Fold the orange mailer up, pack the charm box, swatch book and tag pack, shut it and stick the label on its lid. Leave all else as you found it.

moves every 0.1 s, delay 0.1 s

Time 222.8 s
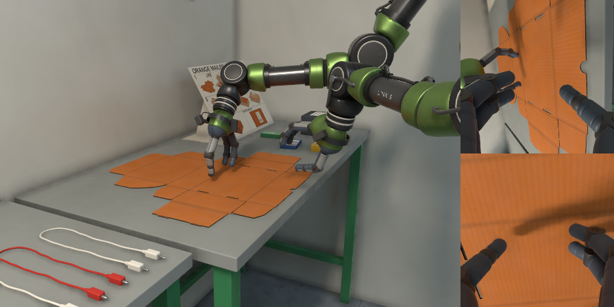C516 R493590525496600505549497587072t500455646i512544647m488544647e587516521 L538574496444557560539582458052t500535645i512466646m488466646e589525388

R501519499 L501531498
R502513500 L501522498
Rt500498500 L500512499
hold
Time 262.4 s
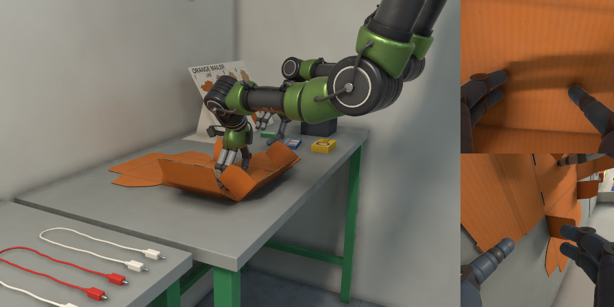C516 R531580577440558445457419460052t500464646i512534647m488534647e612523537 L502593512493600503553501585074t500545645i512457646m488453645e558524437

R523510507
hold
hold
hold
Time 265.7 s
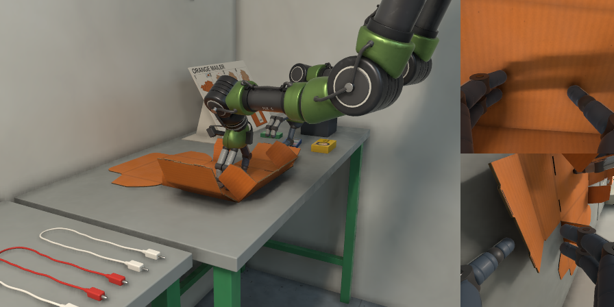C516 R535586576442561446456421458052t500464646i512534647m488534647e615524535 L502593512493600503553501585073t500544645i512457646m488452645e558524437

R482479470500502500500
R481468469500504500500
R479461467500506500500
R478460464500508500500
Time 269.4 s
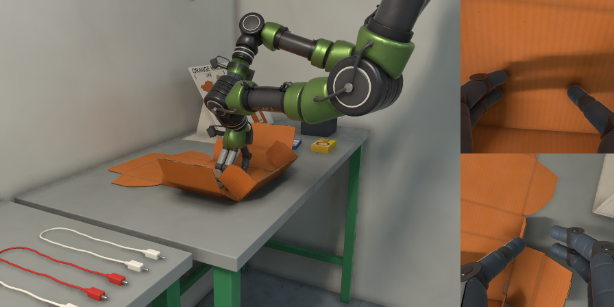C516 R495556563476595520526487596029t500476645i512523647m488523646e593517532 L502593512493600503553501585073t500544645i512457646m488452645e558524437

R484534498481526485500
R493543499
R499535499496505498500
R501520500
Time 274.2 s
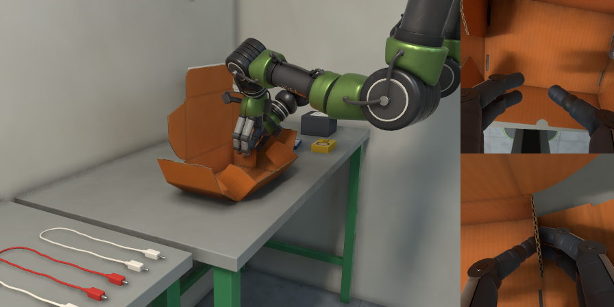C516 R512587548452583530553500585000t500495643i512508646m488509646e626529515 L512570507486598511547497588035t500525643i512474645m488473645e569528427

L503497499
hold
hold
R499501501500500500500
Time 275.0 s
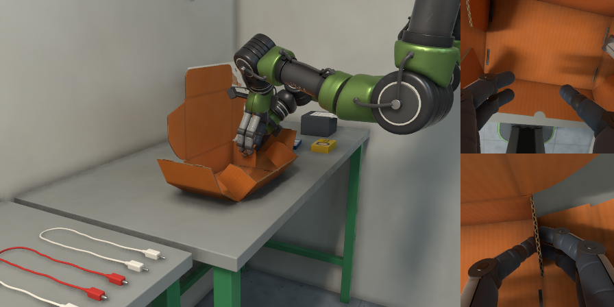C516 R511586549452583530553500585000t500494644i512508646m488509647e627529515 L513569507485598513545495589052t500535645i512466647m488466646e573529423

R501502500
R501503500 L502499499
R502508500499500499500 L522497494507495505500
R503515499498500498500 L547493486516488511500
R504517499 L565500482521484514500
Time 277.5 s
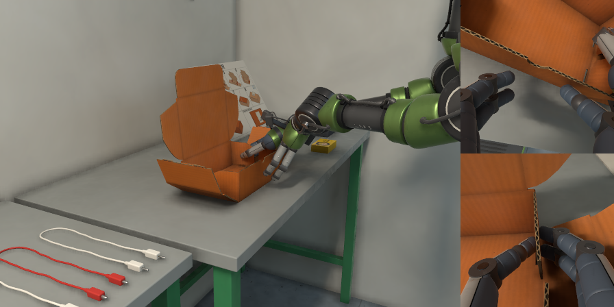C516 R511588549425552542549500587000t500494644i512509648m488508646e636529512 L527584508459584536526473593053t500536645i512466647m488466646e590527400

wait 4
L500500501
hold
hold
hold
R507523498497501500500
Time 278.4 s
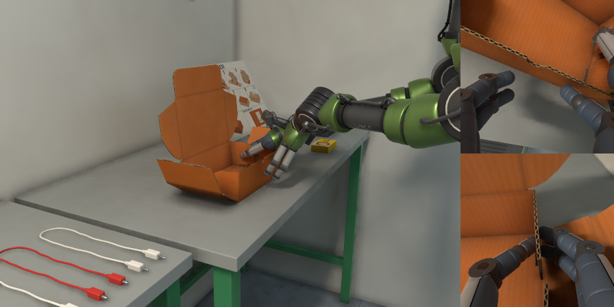C516 R510588549425551542549500587000t500494644i512509647m488508646e636529511 L527583508459584536526473593053t500536645i512466647m488466646e590527400

R506524499496500498500
hold
hold
R503521499
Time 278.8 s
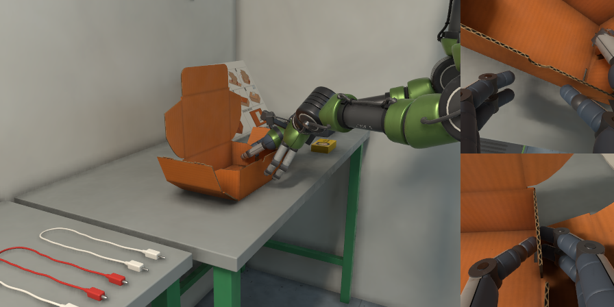C516 R511589549427555541548499588000t500495644i512509647m488508646e635529512 L528583508459584536526473593053t500536645i512466647m488466646e590527400

R503521499
hold
hold
L499499480498500493500
L498496458495501486500
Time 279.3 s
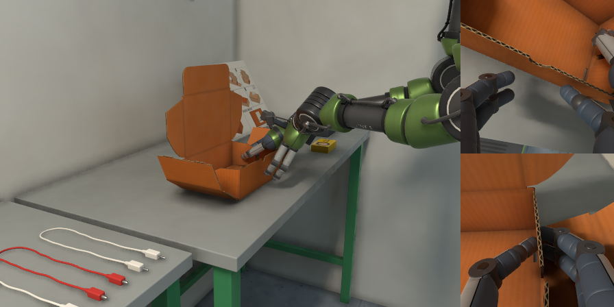C516 R511589549427555541548499588000t500495644i512509647m488508646e635529512 L528583508459584536526473593053t500536645i512466647m488466646e590527400

L486494441494502479500
L473494436494502478500
L462497434497502485500
L458499433501502494500
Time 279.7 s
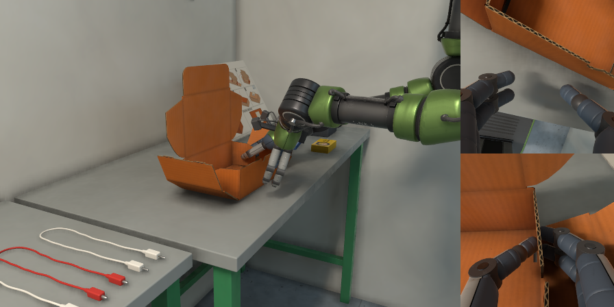C516 R511589549427555541548499588000t500495644i512509647m488509646e635529512 L523582489479592532521473594053t500536645i512466647m488466646e597526400

L457501432504502501500
L457502432505502504500
L456503432505501505500
L454504434505502505500
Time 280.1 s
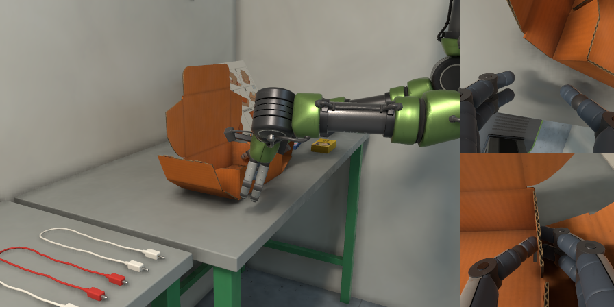C516 R511589549427555541548499588000t500495644i512509647m488509646e635529512 L510581466480591537524468592053t500536645i512466647m488466646e600527410

L449505445507504506500
L442507460509508508500
L439508485512512509500
L438509506514515509500
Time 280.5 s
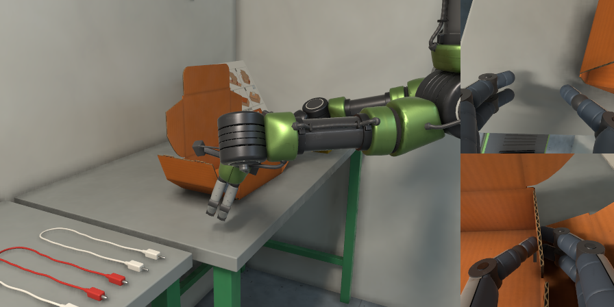C516 R511589549427555541548499588000t500495644i512509647m488509646e635529512 L493583449475585547532461587053t500536645i512466647m488466646e588529416

L439510521516517509500
L444508530515517508500
L465498537510515502500
L488488542505513495500
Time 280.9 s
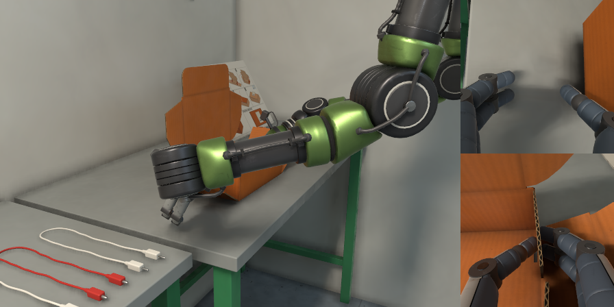C516 R511589549427555541548499588000t500495644i512509647m488509646e635529512 L474585455479572566552451571053t500536645i512466647m488466646e561527414

L505482545500511490500
L511480546499510488500
L512482546498510488500
L512486544498510488500
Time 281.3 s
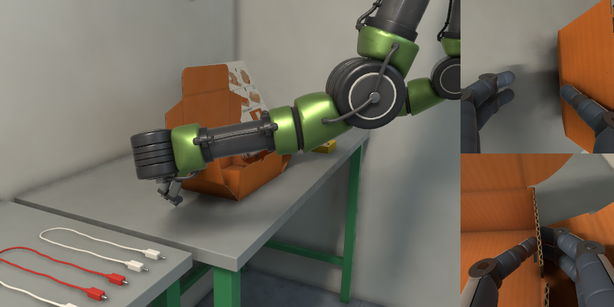C516 R511589549427555541548499588000t500495644i512509647m488509646e635529512 L475579469495573569555445563053t500536645i512466647m488466646e551524417

L512490543498509489500
L512494541498508490500
L514498539498506492500
L515501538498505494500
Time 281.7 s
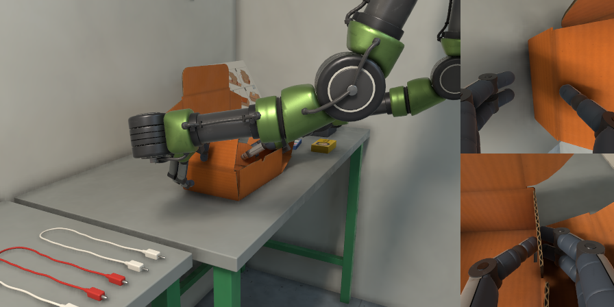C516 R511589549427555541548499588000t500495644i512509647m488509646e635529512 L480576483511574567554439558052t500535645i512466647m488466646e546522421

L516505536
L515509534497501500500
L510515530485496507500t500502501
L506518525473491516500t500502501
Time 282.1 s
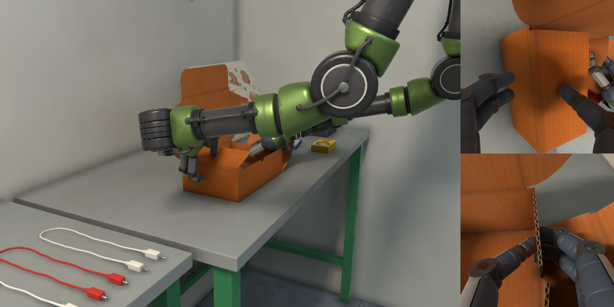C516 R511589549427555541548499588000t500495644i512509647m488509646e635529512 L485577494515575564554439558052t500535645i512466647m488466646e545522425

L503520519471486529500
L502518513476485538500
L501512507486489532500
Lt500499500
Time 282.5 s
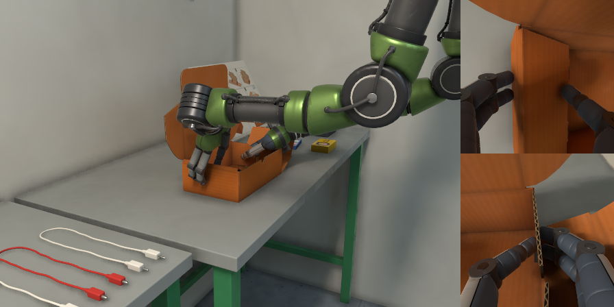C516 R511589549427555541548499588000t500495644i512508647m488509646e635529512 L486584499481591538557478579055t500537646i512466647m488465646e559526426

hold
Lt500498500
hold
L499502502499500500500
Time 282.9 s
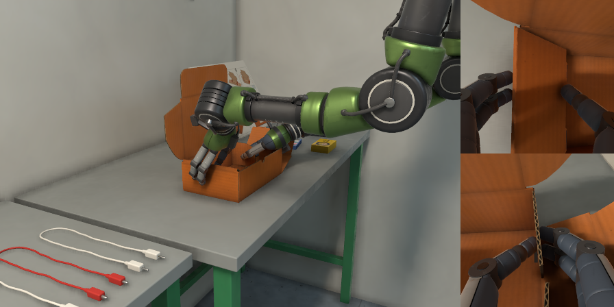C516 R511589549427555541548499588000t500495644i512509647m488509646e635529512 L486584499470589535556487582054t500536646i512465647m488465646e566528424

hold
Lt500498499
hold
L499503501499499502500t500499500m500505500
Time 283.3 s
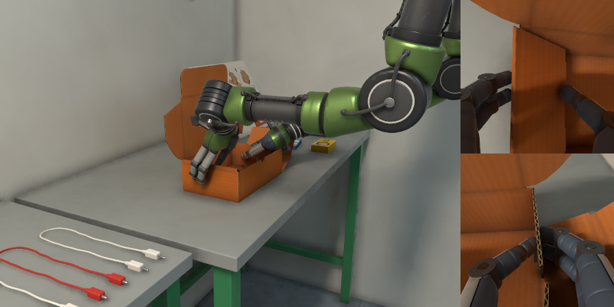C516 R511589549427555541548499588000t500495644i512509647m488509646e635529512 L486584499470589534556487582053t500535646i512465647m488465647e566528424

L499505500499497506500m500501500
L499506499498496508500t500490498i500508499m500507499
L499506499497496509500t500484496i500512498m500510498
L499505499497496509500t500491498i500507499m500507499
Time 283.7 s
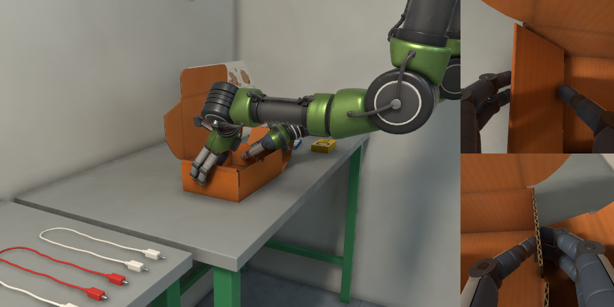C516 R511589549427555541548499588000t500495644i512509647m488509646e635529512 L486585499464587532554492584047t500532645i512468646m488468646e569528423

L499505500497496509500t500491499i500510499m500509499
L499504499498497507500t500494499i500511498m500510498
L498503499500498506500t500492499m500510498
L498503499t500491498i500510498m500510498
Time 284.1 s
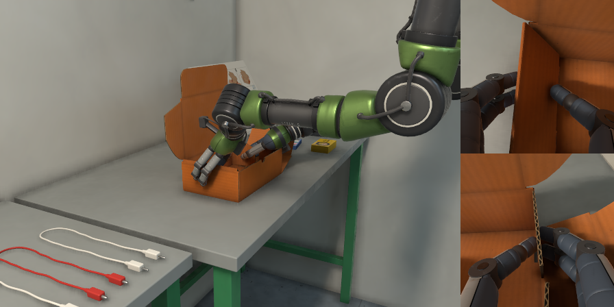C516 R511589549427555541548499588000t500495644i512509647m488509646e635529512 L485586498454584528551499586031t500523643i512475646m488475645e572529421

L499503498t500491498i500510498m500510498
L499502498t500491498i500510498m500510498
L499502498t500491498i500510497m500511498
L498502498t500490497i500510497m500510498
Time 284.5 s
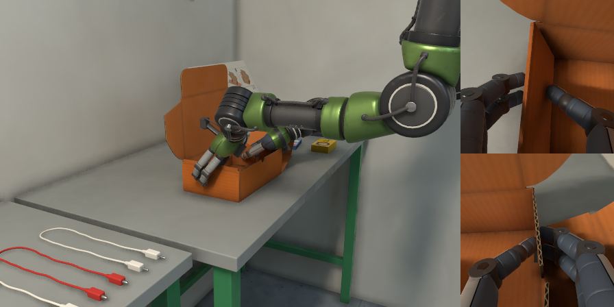C516 R511589549427555541548499588000t500495644i512509647m488509646e635529512 L485586497452583529551500586020t500518643i512481645m488481645e574529420

Lt500488496i500510497m500511497
L498501499t500487495i500510497
Lt500485495i500510497m500510497
Li500511497m500511497
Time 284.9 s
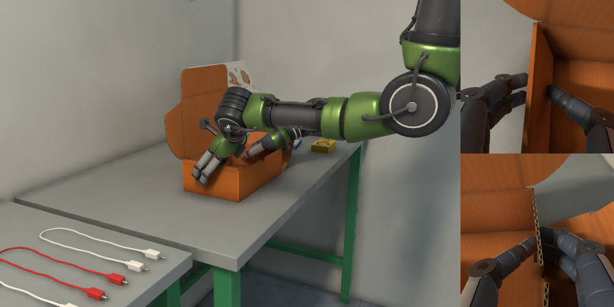C516 R511589549427555541548499588000t500495644i512508647m488509646e635529512 L484586496452583529551500586017t500518643i512484645m488484645e574529420

Lt500484494
Lt500482493i500512496m500512496
Lt500481492i500513495m500513495
hold
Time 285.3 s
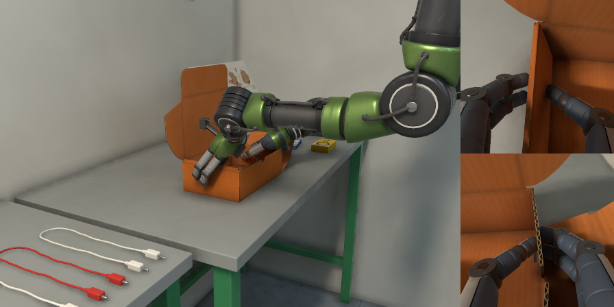C516 R511589549427555541548499588000t500495644i512508647m488509646e635529512 L484586496452583529551500586016t500517644i512484645m488484645e574529420

Lt500480492i500514495m500514495
L499501500t500482493i500513496m500513496
L499499492496497502500t500493497i500505498m500505498
L498495482491495505500t500501500i500499500m500499500
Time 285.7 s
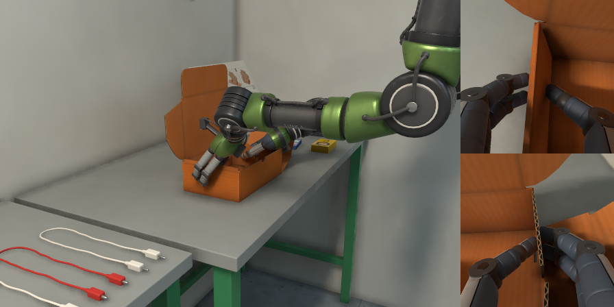C516 R511589549427555541548499588000t500495644i512508647m488509646e635529512 L484586496452583528551500586015t500517644i512485645m488485645e574529420

L497491481485503507500t500501500i500497500m500497500
L495488486479516508500t500499499i500495501m500494501
L494487495475529507500t500496498i500494501m500494501
L495487501472536507500t500500498i500487501m500488501
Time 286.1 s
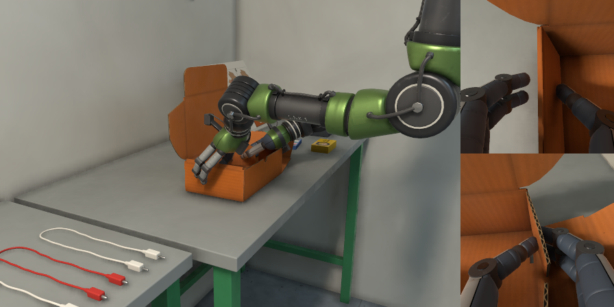C516 R511589549427555541548499588000t500495644i512507647m488509647e635529512 L485583491447583518557519580032t500531646i512483645m488482645e576529419

L498489504469539507500t500504498i500484501m500484501
L501490506467540508500t500504498i500486501m500486501
L503491508467541509500t500503499
L504493510467540510500i500496500
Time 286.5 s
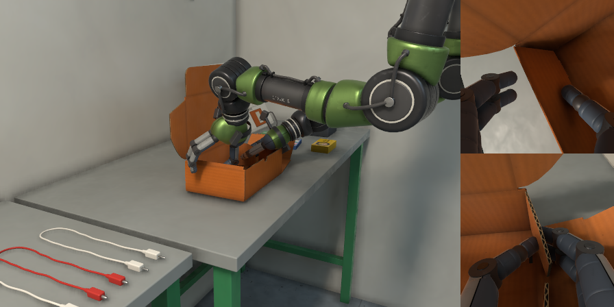C516 R511589549427555540548499588000t500495643i512508647m488510647e635529512 L484579492446583513580546538054t500538645i512467647m488467646e569528425

L504498509473534508500i500498500
L503503506479525506500m500499500
L501506502487515503500
Lt500498500
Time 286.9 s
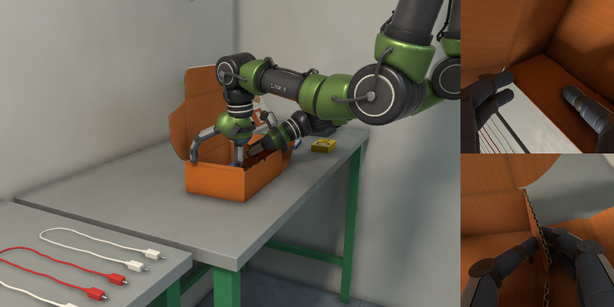C516 R511589549427555540548499588000t500495643i512507647m488510647e635529512 L486578495442581510581558492057t500539645i512465647m488465646e565527431

hold
Lt500498501
hold
Lt500498501
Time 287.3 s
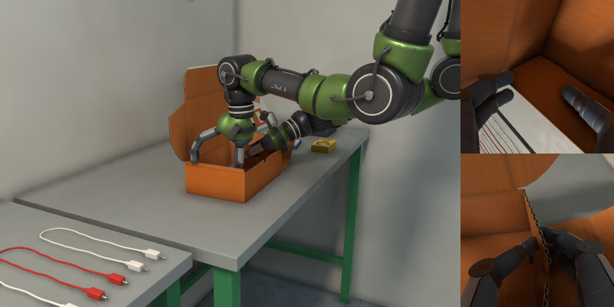C516 R511589549427555541548499588000t500495643i512507647m488510647e635529512 L486579495442581510580559487056t500538645i512465647m488465646e565527431

hold
L498503497499499500500
L500504494499495500500
L502506491499491499500t500498500
L503507489499490499500
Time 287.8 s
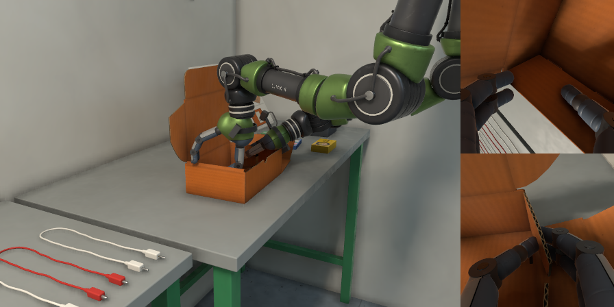C516 R511589549427555541548499588000t500495643i512507647m488510647e635529512 L487579495442581509581558490055t500537646i512465647m488465646e565527431

L503509489498493497500
L501512489498501495500t500501500
L499515490497511492500
L497519490496522489500t500503500
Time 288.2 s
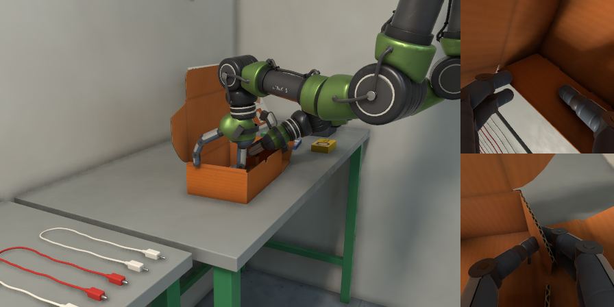C516 R511589549427555541548499588000t500495643i512507647m488511647e635529512 L488580493444583507583556493053t500534645i512463646m488465646e565527431

L496520491495525488500t500505501
L497521493496518490500t500507501
L497521495496509492500t500508501
L498523496497503494500t500509501
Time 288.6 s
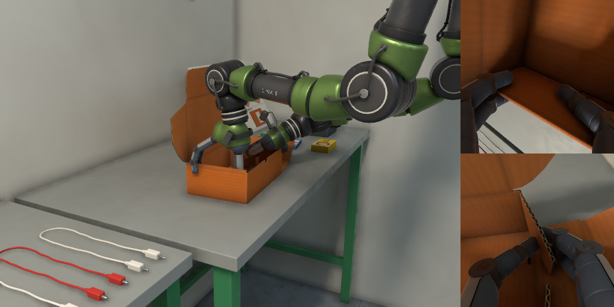C516 R511589549427555541548499588000t500495643i512507647m488511647e635529512 L488584492457589515585546473051t500532645i512464647m488463646e562526432

L498526496496501495500t500511502m500502501
Lt500511502m500504501
Lt500509501m500505501
Lt500508501m500507501
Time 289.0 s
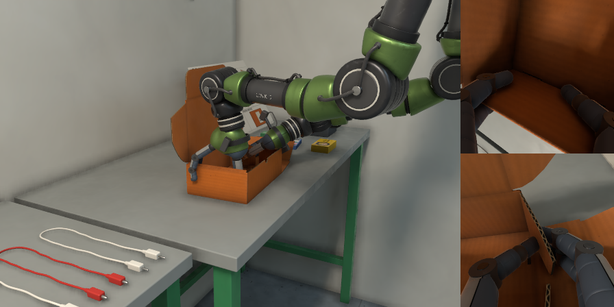C516 R511589549427555541548499588000t500495643i512507647m488511647e635529512 L488589492461591513587541473058t500537646i512464647m488460647e559525434

Lt500502500m500501500
Lt500497500i500503500m500503500
Lt500492499i500506499m500506499
Lt500490498i500508499m500509499
Lt500493499i500506499m500509499
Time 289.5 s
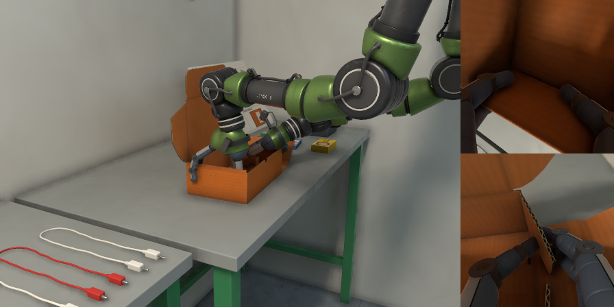C516 R511589549427555541548499588000t500495643i512507647m488511647e635529512 L488589492461591513587541473055t500534645i512466646m488459646e559525434

L498502496499502501500t500496500i500502500m500508500
L498495496t500499500i500499500m500507500
L499489495500503503500t500500501i500498500m500506500
L500484494i500497500m500505500
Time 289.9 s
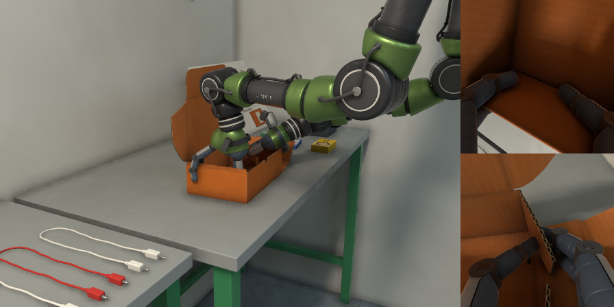C516 R511589549427555540548499588000t500495643i512507647m488511647e635529512 L488588492461591513587541473053t500534645i512470646m488460646e559525434

L501487493t500500501i500496501
L499493493500502502500m500504500
L498502494500502501500
L497510494500502500500t500501500
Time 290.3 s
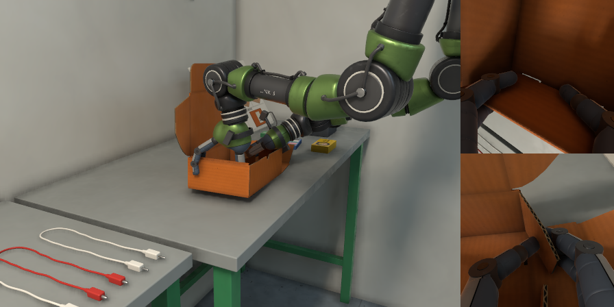C516 R511589550427556540547499588000t500495643i512507647m488511647e635529512 L489585492459590512586543472054t500535646i512469646m488460647e561526433

L497516495501501498500m500503500
L498519495501501498500
L498516496500501498500
Li500497500
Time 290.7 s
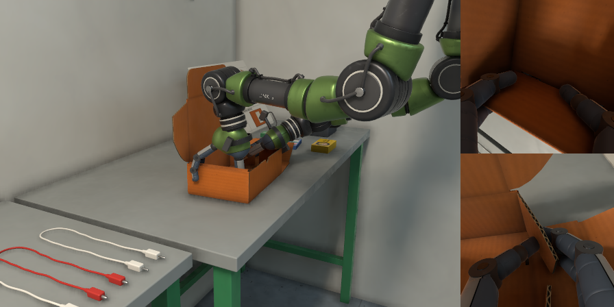C516 R510589549427555540548499588000t500495643i512507647m488511648e634529512 L489589491461591512587541474054t500535645i512468647m488460647e560525433

hold
hold
L498509497498502497500
L497511497497501494500i500498500
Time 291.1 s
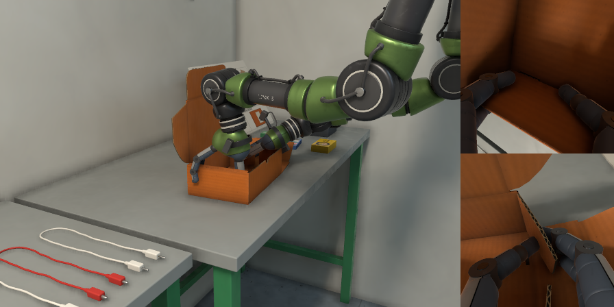C516 R510589549427555541548499588000t500495643i512506647m488511648e634529512 L489589491461591513587541474055t500534645i512467647m488459647e560525433

L497512497496501492500
L497512497496501491500
L497511497
L497510497497501496500
